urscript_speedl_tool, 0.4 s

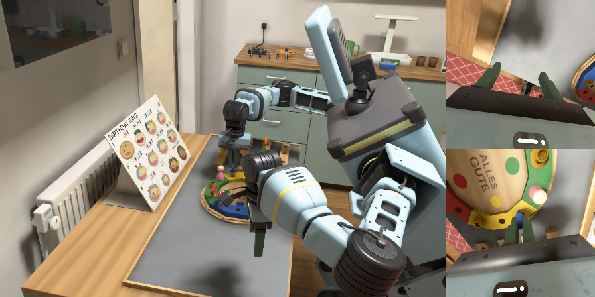R 60 687 1235, 0 100 -1, -98 0 20, 9. L 102 631 753, 0 100 -1, -5 1 100, 80. Base. Camera 781, 1 45 89, 100 -3 0

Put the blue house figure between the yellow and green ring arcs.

speedl(in_tool([0.000, 0.000, 0.036, 0.00, 0.00, 0.00]), a=5) # right
rq_move(255) # right
speedl(in_tool([0.000, 0.000, 0.000, 0.00, 0.00, 0.00]), a=5) # left
rq_move(70) # left
set_base([0.000, 0.000, 0.000])
